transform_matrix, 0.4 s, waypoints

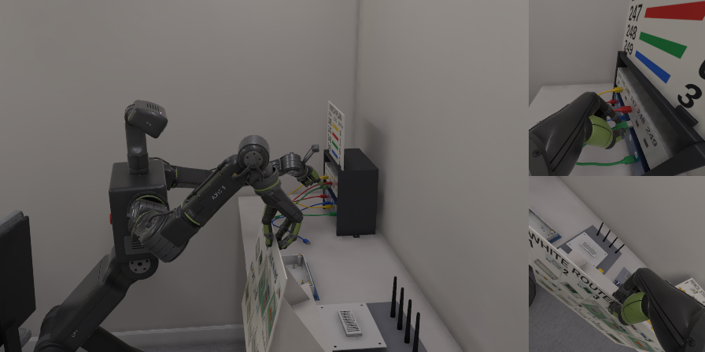R 321 -591 374, -27 1 -96, 96 0 -27, 0, tips 15 36 124, 21 49 125, 4 48 124, -12 46 120, -28 48 109. L 713 259 183, 69 -3 -73, -6 -100 -2, 2, tips 16 -35 125, 16 -59 126, 7 -45 62, -10 -43 56, -22 -42 51. Base. Camera 71 -1679 905, 20 93 -32, 98 -21 -2
right matrix: 0.003 0.962 -0.274 0.321 1.000 -0.001 0.008 -0.591 0.007 -0.274 -0.962 0.374; gripper: 0.000; thumb: 0.015 0.036 0.124; index: 0.021 0.049 0.125; middle: 0.004 0.048 0.124; ring: -0.012 0.046 0.120; little: -0.028 0.048 0.109
left matrix: 0.726 -0.064 0.685 0.713 -0.060 -0.998 -0.029 0.259 0.686 -0.021 -0.728 0.183; gripper: 0.002; thumb: 0.016 -0.035 0.125; index: 0.016 -0.059 0.126; middle: 0.007 -0.045 0.062; ring: -0.010 -0.043 0.056; little: -0.022 -0.042 0.051
base: 0.000 0.000 0.000

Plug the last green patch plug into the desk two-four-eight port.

right matrix: 0.003 0.962 -0.274 0.321 1.000 -0.001 0.008 -0.591 0.007 -0.274 -0.962 0.375; thumb: 0.014 0.063 0.112; index: 0.019 0.031 0.117; middle: 0.005 0.044 0.122; ring: -0.011 0.042 0.118
left matrix: 0.749 -0.082 0.657 0.715 -0.077 -0.996 -0.037 0.259 0.658 -0.023 -0.753 0.183; gripper: 0.000; thumb: 0.017 -0.049 0.120; index: 0.018 -0.044 0.120; ring: -0.011 -0.044 0.056; little: -0.021 -0.041 0.051
